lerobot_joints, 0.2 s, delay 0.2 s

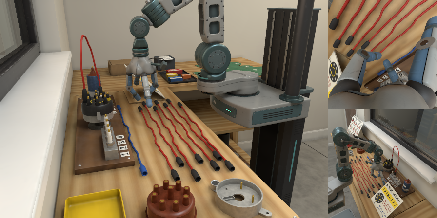R joints -11 22 -4 131 5 52 -10, 483 -37 941, -1 -5 -100, 100 -8 0, 13, tips 0 -16 157, 124 0 138, 0 16 158, -124 0 138. Torso joints 573. Base. Camera 755 963 1283, -32 -88 -36, -94 34 -2
{"j1.pos": -11.2, "j2.pos": 21.8, "j3.pos": -3.6, "j4.pos": 131.2, "j5.pos": 4.8, "j6.pos": 52.2, "j7.pos": -9.8, "grip.pos": 8, "thumb_x.pos": 0.0, "thumb_y.pos": -16.2, "thumb_z.pos": 157.4, "index_x.pos": 124.1, "index_y.pos": 0.0, "index_z.pos": 138.1, "middle_x.pos": 0.0, "middle_y.pos": 15.8, "middle_z.pos": 157.5, "ring_x.pos": -123.7, "ring_y.pos": 0.0, "ring_z.pos": 138.1, "t1.pos": 573.3, "forward.pos": 0.0, "left.pos": 0.0, "turn_left.pos": 0.0}

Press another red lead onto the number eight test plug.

{"j1.pos": -11.3, "j2.pos": 21.7, "j3.pos": -3.0, "j4.pos": 131.5, "j5.pos": 4.8, "j6.pos": 51.3, "j7.pos": -9.7, "grip.pos": 8, "thumb_x.pos": 0.0, "thumb_y.pos": -16.6, "thumb_z.pos": 157.8, "index_x.pos": 124.3, "index_y.pos": 0.0, "index_z.pos": 138.4, "middle_x.pos": 0.0, "middle_y.pos": 16.1, "middle_z.pos": 157.7, "ring_x.pos": -124.2, "ring_y.pos": 0.0, "ring_z.pos": 137.6, "t1.pos": 573.3, "forward.pos": 0.0, "left.pos": 0.0, "turn_left.pos": 0.0}
